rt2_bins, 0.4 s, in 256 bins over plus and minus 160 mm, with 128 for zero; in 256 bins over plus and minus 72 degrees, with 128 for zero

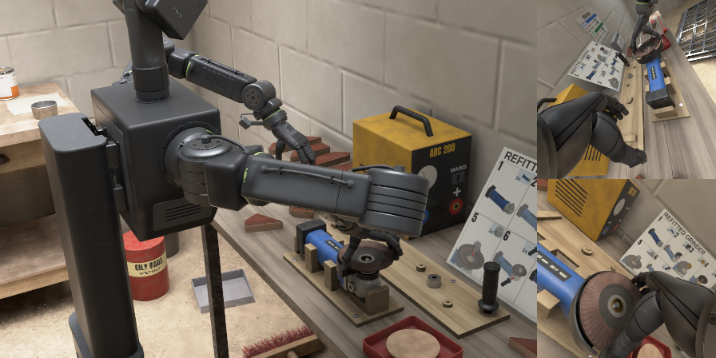R 417 -170 114, 1 4 -100, 100 1 1, 81, tips 13 -20 98, 18 100 97, 3 98 100, -10 91 102, -24 91 83. L 437 192 180, 0 0 -100, -50 87 0, 62, tips 13 -2 104, 17 -76 105, 3 -77 105, -10 -77 102, -23 -76 91. Base. Camera -284 -1181 856, 39 82 -41, 89 -45 -5

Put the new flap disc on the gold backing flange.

0 130 128 125 128 128 128 0 128 128 128 128 128 128 128 128 128 128 129 128 128 128 128 128 128 128 128 128 128 59 128 128 128 128 128 128 128 128 128 128 128 128 128 128 128 128 128 128
